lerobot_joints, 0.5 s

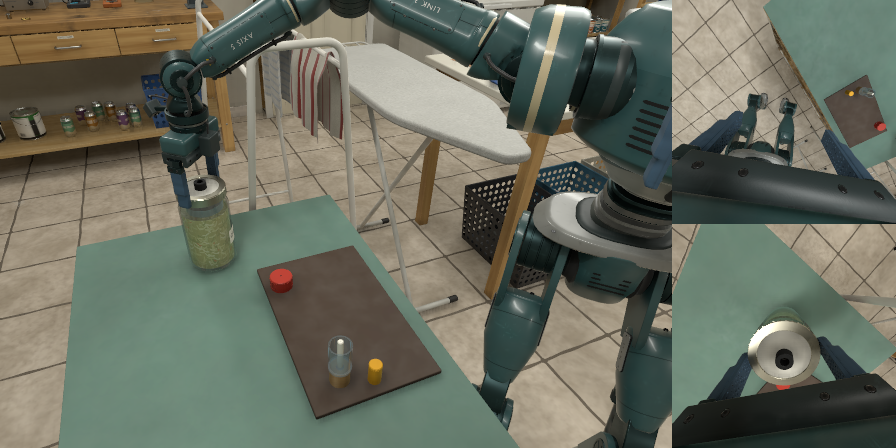R joints -5 112 -45 63 -44 62 36, 242 -739 170, -1 -3 -100, -99 -12 1, 90. L joints 122 8 -86 90 -58 97 -94, 349 -42 402, 0 0 -100, 0 -100 0, 110. Torso joints 411. Base. Camera 794 -226 598, -75 -32 -58, -40 92 1
{"right_j1.pos": -4.5, "right_j2.pos": 112.4, "right_j3.pos": -44.9, "right_j4.pos": 62.8, "right_j5.pos": -44.1, "right_j6.pos": 62.0, "right_j7.pos": 36.2, "right_grip.pos": 82, "left_j1.pos": 122.1, "left_j2.pos": 7.6, "left_j3.pos": -86.2, "left_j4.pos": 90.4, "left_j5.pos": -57.8, "left_j6.pos": 97.1, "left_j7.pos": -94.1, "left_grip.pos": 100, "t1.pos": 411.3, "forward.pos": 0.0, "left.pos": 0.0, "turn_left.pos": 0.0}

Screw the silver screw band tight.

{"right_j1.pos": -16.2, "right_j2.pos": 114.6, "right_j3.pos": -43.4, "right_j4.pos": 61.7, "right_j5.pos": -32.8, "right_j6.pos": 58.2, "right_j7.pos": 88.4, "right_grip.pos": 73, "left_j1.pos": 122.1, "left_j2.pos": 7.1, "left_j3.pos": -86.3, "left_j4.pos": 89.6, "left_j5.pos": -57.9, "left_j6.pos": 97.2, "left_j7.pos": -94.4, "left_grip.pos": 100, "t1.pos": 410.6, "forward.pos": -0.1, "left.pos": 0.2, "turn_left.pos": 0.0}
